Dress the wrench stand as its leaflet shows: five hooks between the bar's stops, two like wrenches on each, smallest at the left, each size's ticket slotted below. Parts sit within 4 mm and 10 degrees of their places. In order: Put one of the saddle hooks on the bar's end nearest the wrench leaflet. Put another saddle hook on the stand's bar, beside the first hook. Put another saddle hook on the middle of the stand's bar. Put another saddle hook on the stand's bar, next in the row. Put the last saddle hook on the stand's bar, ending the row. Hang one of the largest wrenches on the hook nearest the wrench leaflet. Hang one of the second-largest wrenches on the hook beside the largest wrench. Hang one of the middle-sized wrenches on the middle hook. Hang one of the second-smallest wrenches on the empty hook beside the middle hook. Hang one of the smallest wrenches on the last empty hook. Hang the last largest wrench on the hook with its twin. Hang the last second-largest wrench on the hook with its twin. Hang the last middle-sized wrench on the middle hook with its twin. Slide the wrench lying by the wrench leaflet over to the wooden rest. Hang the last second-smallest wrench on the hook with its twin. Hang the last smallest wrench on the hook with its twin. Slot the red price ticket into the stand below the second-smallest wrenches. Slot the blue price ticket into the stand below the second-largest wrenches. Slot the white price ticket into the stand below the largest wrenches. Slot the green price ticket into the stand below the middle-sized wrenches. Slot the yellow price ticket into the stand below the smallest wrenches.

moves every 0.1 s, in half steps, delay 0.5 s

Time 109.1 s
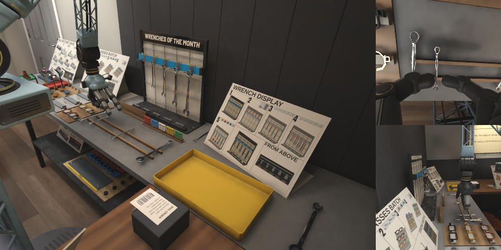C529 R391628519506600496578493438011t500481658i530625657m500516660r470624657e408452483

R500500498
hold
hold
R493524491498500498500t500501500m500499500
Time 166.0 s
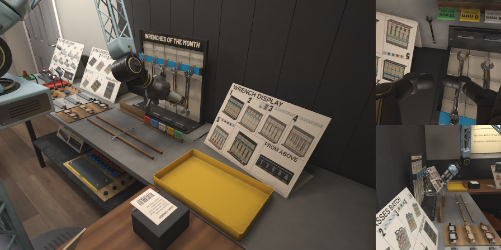C529 R496601476564566539435519574013t500480657i530624657m500517660r470623658e407455487

R577516468471522494500
R579532486477518495500
R567544506487512496500
R544538515494504497500
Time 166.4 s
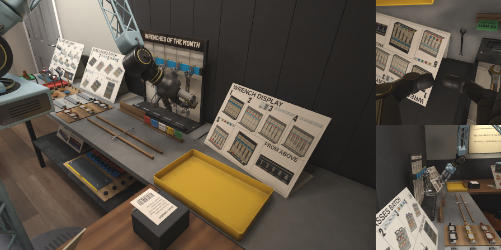C529 R509600464571569512449539577013t500480657i530624657m500517660r470623658e401461495

R520520512
R503506506500500498500
R498500502
hold
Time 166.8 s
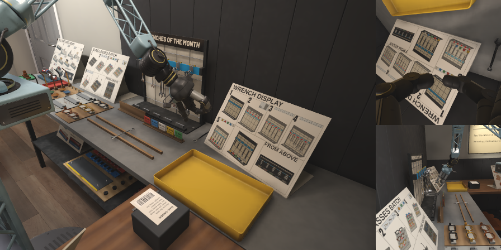C529 R524604457573567490461554575013t500480657i530624657m500517660r470623658e404477506

Ri500502497r500505495
hold
Ri500504496
Ri500505495
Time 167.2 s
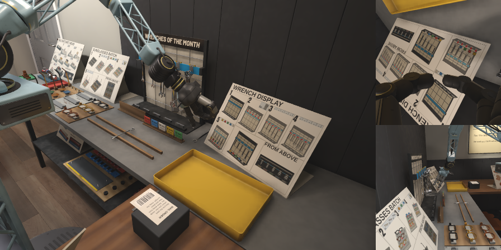C529 R528608459574566488462556574013t500480657i530624657m500517660r470623658e405482508

Ri500505495
Ri500504496
hold
Ri500504496
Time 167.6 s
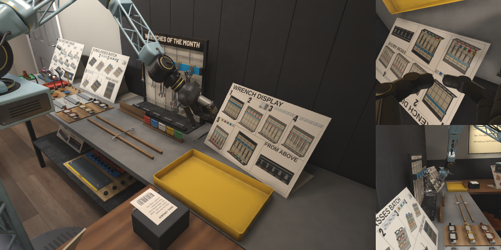C529 R528608459574566488462556574013t500480657i530623659m500517660r470624657e405482508

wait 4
R500498500
hold
hold
hold
R510522503r500503498
R521542505
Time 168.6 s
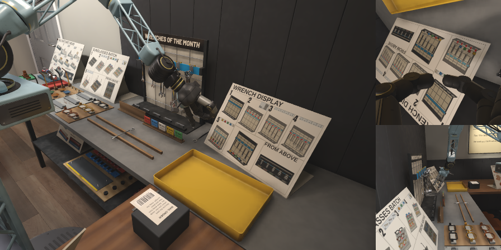C529 R528608459574566488462556574013t500480657i530626656m500517660r470625657e405482508

R527556507r500502498
R523552509r500501500
R515544504
R508536503
